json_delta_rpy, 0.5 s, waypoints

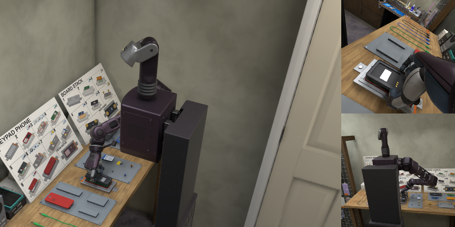R 283 -76 891, -25 0 -97, -1 100 0, 27, tips 13 12 91, 13 66 92, 5 38 54, -8 35 48, -18 35 44. Base. Camera -373 1086 2077, 25 -81 -53, -93 -34 9

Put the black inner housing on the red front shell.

{"arm": {"position": {"x": -0.6, "y": 1.5, "z": -8.9}, "rotation": {"roll": 0.4, "pitch": 2.8, "yaw": 0.0}, "grip": 0.14, "thumb": {"thumb_x": -0.1, "thumb_y": 4.8, "thumb_z": -1.0}, "index": {"index_x": 0.3, "index_y": -6.0, "index_z": -1.0}, "middle": {"middle_x": 0.0, "middle_y": 0.2, "middle_z": 0.5}, "ring": {"ring_x": -0.1, "ring_y": 0.1, "ring_z": -0.3}, "little": {"little_x": 0.6, "little_y": -0.8, "little_z": 0.8}}}
